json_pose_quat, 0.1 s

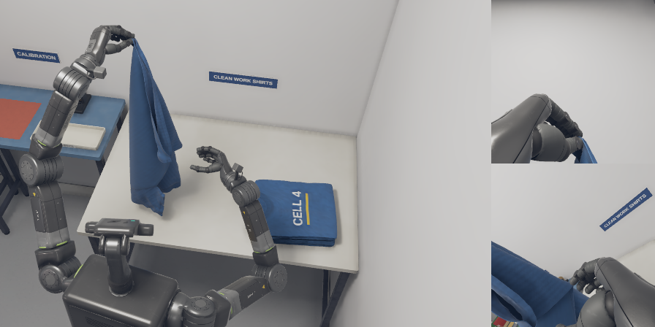R 535 -32 1190, -9 99 -9, 100 9 0, 60, tips 15 9 124, 21 84 125, 4 84 126, -12 85 121, -27 87 109. L 548 161 1622, 82 -43 -37, -53 -33 -78, 0, tips 15 -41 125, 20 -53 126, 6 -49 126, -12 -47 122, -28 -49 109. Base. Camera -467 -479 2444, 63 17 -76, 31 -95 4
{"right": {"position": [0.535, -0.032, 1.190], "rotation": [0.497, -0.497, -0.545, -0.457], "gripper": 0.060, "thumb": [0.015, 0.009, 0.124], "index": [0.021, 0.084, 0.125], "middle": [0.004, 0.084, 0.126], "ring": [-0.012, 0.085, 0.121], "little": [-0.027, 0.087, 0.109]}, "left": {"position": [0.548, 0.161, 1.622], "rotation": [0.144, -0.608, 0.561, -0.543], "gripper": 0.000, "thumb": [0.015, -0.041, 0.125], "index": [0.020, -0.053, 0.126], "middle": [0.006, -0.049, 0.126], "ring": [-0.012, -0.047, 0.122], "little": [-0.028, -0.049, 0.109]}, "base": [0.000, 0.000, 0.000]}

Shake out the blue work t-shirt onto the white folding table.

{"right": {"position": [0.536, -0.032, 1.190]}, "left": {"position": [0.548, 0.161, 1.621], "thumb": [0.019, -0.075, 0.108], "index": [0.020, -0.034, 0.117], "middle": [0.005, -0.038, 0.120], "ring": [-0.012, -0.048, 0.122]}}
